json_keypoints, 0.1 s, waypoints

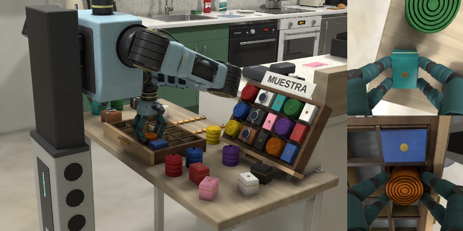R 236 50 69, 0 0 -100, -100 0 0, 46, tips 19 -31 130, 19 31 131, -19 32 131, -19 -32 131. L 279 559 52, 0 0 -100, 35 -94 0, 33, tips 19 24 130, 19 -26 131, -19 -25 131, -19 25 130. Base. Camera -554 -1282 662, 53 79 -32, 83 -55 1
{"right": {"points": [235.7, 50.3, 189.2, 269.0, 50.5, 69.3, 202.7, 50.5, 69.2], "thumb": [18.6, -31.3, 130.2], "index": [18.6, 31.3, 130.6], "middle": [-18.6, 31.5, 130.8], "ring": [-18.6, -31.9, 130.8]}, "left": {"points": [279.3, 558.8, 172.3, 288.4, 533.9, 52.2, 269.8, 584.0, 52.3], "thumb": [18.7, 24.1, 130.2], "index": [18.6, -25.5, 130.8], "middle": [-18.6, -25.2, 130.6], "ring": [-18.6, 24.6, 130.2]}, "base": [0.0, 0.0, 0.000]}

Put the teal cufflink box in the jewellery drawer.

{"right": {"points": [235.7, 49.8, 193.8, 269.1, 49.7, 73.8, 202.1, 49.7, 73.9], "thumb": [19.3, -31.0, 130.2], "index": [18.6, 31.6, 130.6], "middle": [-18.6, 31.3, 130.8], "ring": [-18.6, -32.3, 130.9]}, "left": {"points": [279.6, 558.9, 177.3, 286.1, 540.8, 57.2, 272.6, 577.2, 57.3], "thumb": [18.7, 3.4, 122.4], "index": [18.6, 7.4, 115.8], "middle": [-18.6, 6.7, 116.7], "ring": [-18.6, -6.2, 117.3]}, "base": [0.6, -0.3, -0.001]}
